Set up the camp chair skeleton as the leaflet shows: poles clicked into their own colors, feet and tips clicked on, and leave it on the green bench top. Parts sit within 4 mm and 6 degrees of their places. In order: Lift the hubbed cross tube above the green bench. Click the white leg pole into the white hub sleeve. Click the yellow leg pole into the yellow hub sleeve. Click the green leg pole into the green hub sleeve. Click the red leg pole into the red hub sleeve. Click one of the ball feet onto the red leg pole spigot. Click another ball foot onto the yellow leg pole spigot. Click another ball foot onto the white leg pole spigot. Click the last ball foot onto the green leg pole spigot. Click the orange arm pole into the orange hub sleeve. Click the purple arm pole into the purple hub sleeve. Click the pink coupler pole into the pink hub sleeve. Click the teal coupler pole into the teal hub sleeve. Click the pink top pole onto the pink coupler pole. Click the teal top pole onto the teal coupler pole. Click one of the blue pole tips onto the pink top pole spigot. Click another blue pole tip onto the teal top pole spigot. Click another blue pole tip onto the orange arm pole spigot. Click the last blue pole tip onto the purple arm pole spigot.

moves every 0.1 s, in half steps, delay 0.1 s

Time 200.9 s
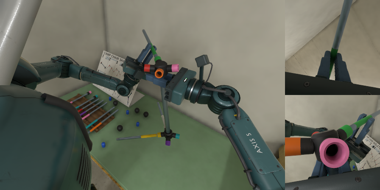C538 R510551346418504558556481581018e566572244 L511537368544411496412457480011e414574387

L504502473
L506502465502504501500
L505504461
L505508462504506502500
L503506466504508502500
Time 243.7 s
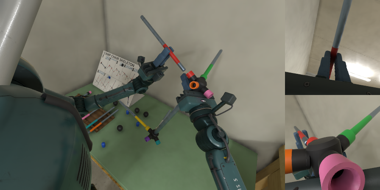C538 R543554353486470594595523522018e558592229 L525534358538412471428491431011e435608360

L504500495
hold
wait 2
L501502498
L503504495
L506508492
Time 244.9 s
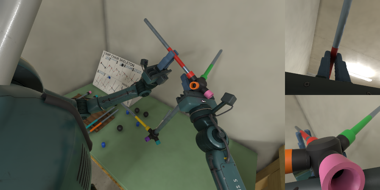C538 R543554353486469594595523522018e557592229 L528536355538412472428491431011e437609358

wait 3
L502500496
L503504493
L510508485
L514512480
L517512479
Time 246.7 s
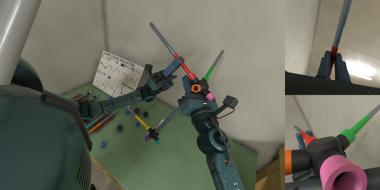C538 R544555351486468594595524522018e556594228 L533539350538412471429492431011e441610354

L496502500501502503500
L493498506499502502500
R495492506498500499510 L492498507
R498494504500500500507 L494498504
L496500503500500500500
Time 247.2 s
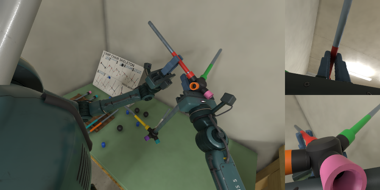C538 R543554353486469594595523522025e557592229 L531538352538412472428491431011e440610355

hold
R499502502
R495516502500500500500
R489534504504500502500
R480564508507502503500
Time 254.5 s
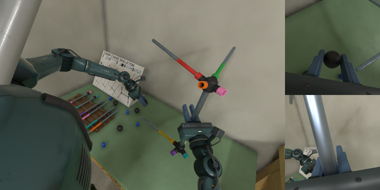C538 R552586348492476597600500509018e538611223 L515635404566574484496482402035e413565390

L463380480459482489500
L463378480457482488500
L463374480458482487500
L462374482459482487500
L460374481459482489500
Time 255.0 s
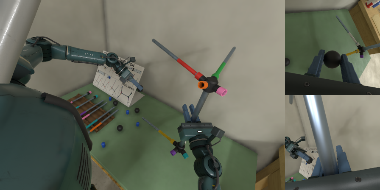C538 R552585348492476597600500509018e539611223 L504600399578556472509445417035e390554387

L462374482459482489500
L461376484459482487500
L463382485461484488500
L465384485461484488500
L463382485461482488500
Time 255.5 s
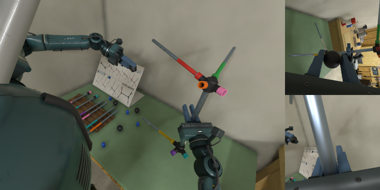C538 R552585348492476597600500509018e539611223 L494568394587537469515418444035e376549381

L460378486461482488500
L462380486461482488500
L464386487463484489500
L472412489471488491500
L481442493481492493500
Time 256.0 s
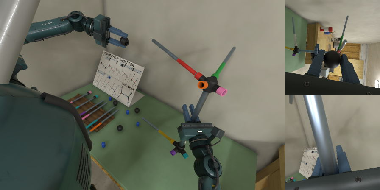C538 R552586348492476597600500509018e539611223 L484537391595519474513403478035e366547374

L492472498490496498500
hold
hold
L500500500
L503500499
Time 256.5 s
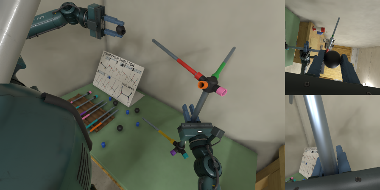C538 R552586348492476597600500509018e539611223 L483532390596516476512402484035e365547373

L511500501
L526504501
L549508503
L571510505
Re502500501 L582510506e561492540
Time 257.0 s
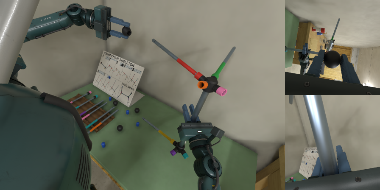C538 R552585348492476597600500509018e539611223 L490533391596516476512402484035e370547377

L580510505e559490535
L571508500e555492528
L560510495e549496523
L539506492e533494514
L520504492
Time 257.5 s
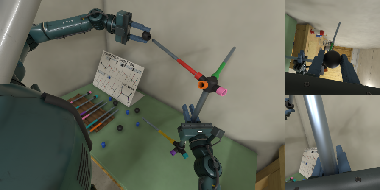C538 R552585348492476597600500509018e539611223 L510536391596516476512402484035e386545386

hold
hold
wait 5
L502498496
L503500493
L506502487498502499500
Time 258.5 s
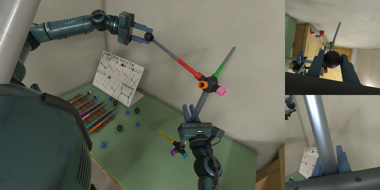C538 R552585348492476597600500509018e539611223 L511536390596516476512402484035e387545386

L510502485
L509502486
L506502492
hold
L501500498
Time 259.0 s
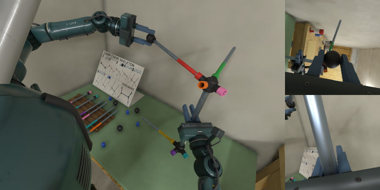C538 R552586348492476597600500509018e539611223 L513537387596515475512402485035e388545387

hold
hold
L502500496
L505502494502500501500
L510506487
L512510484
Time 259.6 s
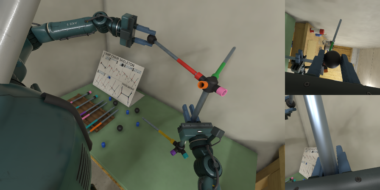C538 R552586348492476597600500509018e539611223 L514537385596516475512402484035e389544387

L512512484497498505500
L510516483495500511500
L511518481490500517500
L511522481484498524500
L509520482480498528500
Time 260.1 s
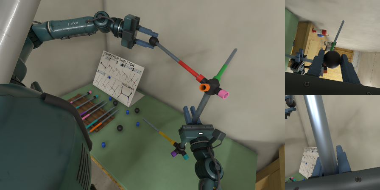C538 R553587347492475597600501509018e537612223 L516538384595523478521403491035e390541387

L508520484479498530500
L508518484484500524500
L508518484490502517500
hold
hold
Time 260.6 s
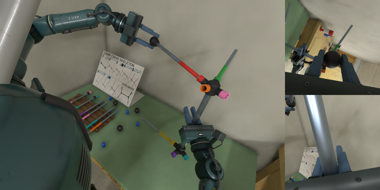C538 R553587347492475597600501509018e537612222 L516539384592533477535406503035e392537387

L507518486501504503500
L507516486505506498500
L507516486511508490500
L509516486517508484500
L509516486518510480500
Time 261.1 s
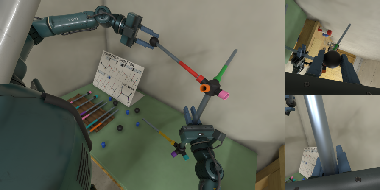C538 R553587347492475597600500509018e537612222 L516539384594526478526404496035e391540387

L508516484518510480500
L508516484515508487500
L508516484511506492500
hold
hold
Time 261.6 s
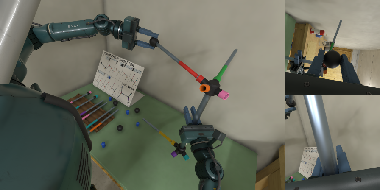C538 R553587347492476597600500509018e537612222 L516539384596515477512402485035e389544387

L508516484502506505500
hold
hold
L508516484498504508500
L508518484494502513500
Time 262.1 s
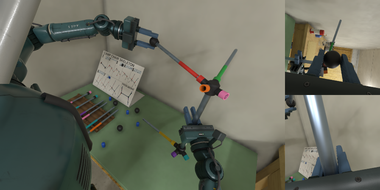C538 R553587347492476597600500509018e537612222 L516539384596516477513402484035e390544387

L508518484488502521500
L508518484484500525500
L508518484482498529500
L508520484482498529500
L508520484484500524500
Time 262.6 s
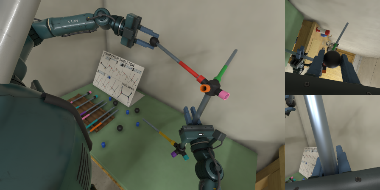C538 R553587347492475597600501509018e537612222 L516539383593529478530405498035e391539387

L508520484490502517500
hold
L507518486497504507500
L507518486
L507518486499504506500
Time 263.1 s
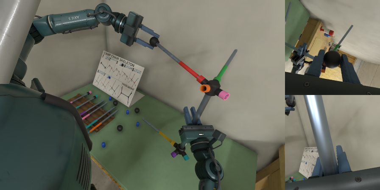C538 R553587347492476597600501509018e537612222 L516539384592533477535406503035e392538388

hold
L507516486
L504512491
L500506496500502504500
L496502500
L495498502499500502516
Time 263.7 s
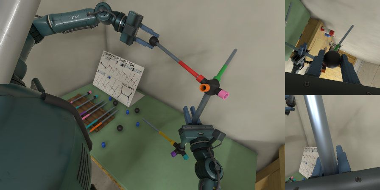C538 R553587347492476597600501509018e538611223 L515539384591534477536407503035e392538387

hold
L500500500
hold
hold
hold
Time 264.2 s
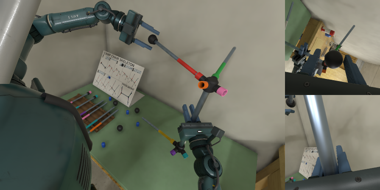C538 R552585348492476597600500509018e539611223 L515538384591535477536407504051e392538387

L494492508
L488484516502502501469e495494497
L480476524499510506500e503488499
L476472528497518516500
L477478520496530527500
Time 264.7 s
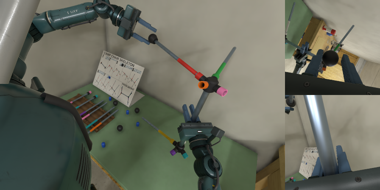C538 R552585348492475597600501508018e539611223 L511534389587539471542409502031e393535388

L480486510495538533500
L486494502495536533500
L489496499497528525500
L495500497498516514500
L500502496
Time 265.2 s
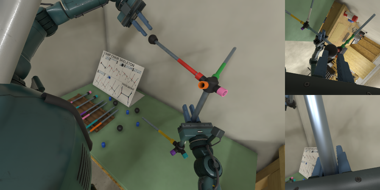C538 R552586348492476597600500509018e539611223 L507532390565556449561421491020e408529389

L503508493
L507512490
L509514486
L511514485
L510514487498498504500
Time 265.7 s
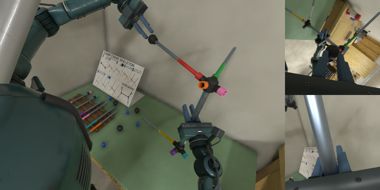C538 R552586348492476597600500509018e539611223 L509535388564556448561422491020e408530389

L510512489495498506500
L508510488491498514500
L508512488487498518500
L510512487486496520500
L510516487486496520500
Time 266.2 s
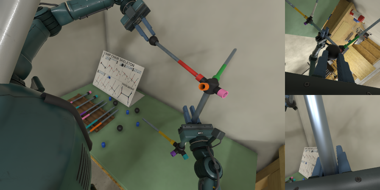C538 R553587347492476597600501509018e538611223 L510536386560558446570428500020e411529389

L509514486490498517500
L509514486492500512500
hold
hold
hold
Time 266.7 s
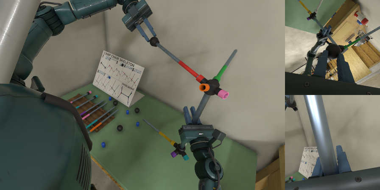C538 R553587347492476597600501508018e538611222 L511536386558559444574433506020e414528389

L506514487503504499500
L506514487506506496500
L505514485511506492500
L506514483513506486500
L505516485514508485500
L505516485513508486500
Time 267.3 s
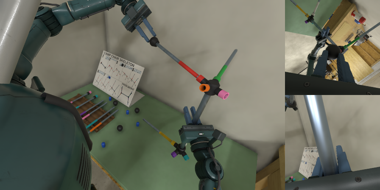C538 R553587347491475597600500509018e537612222 L511537386562558447567426499021e410530389

L507516486510508489500
L508514484508506493500
hold
hold
hold
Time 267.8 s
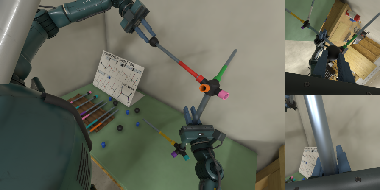C538 R553587347491475597600500509018e537612222 L511537385566556450561421492022e407532390

L509516486498504504500
L507516486497502507500
L508516484494502513500
L510516483490500515500
L510518483490500517500
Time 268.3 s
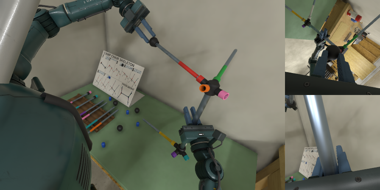C538 R553587347492475597600500509018e537612222 L511537385564557448565424496021e409531390

L510518483490500517500
L510518483491502514500
L510518483495502511500
hold
hold
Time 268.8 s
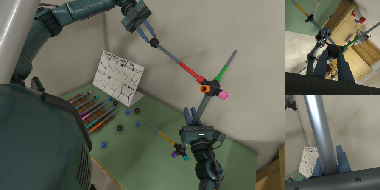C538 R554588347492476597600501509018e537612222 L511537385561558446570429502021e411530390

L509518482502506501500
L509520482503506499500e504496500
L507520481506506496500e496502500
L508520479511506492500e493506501
L508522479511508490500
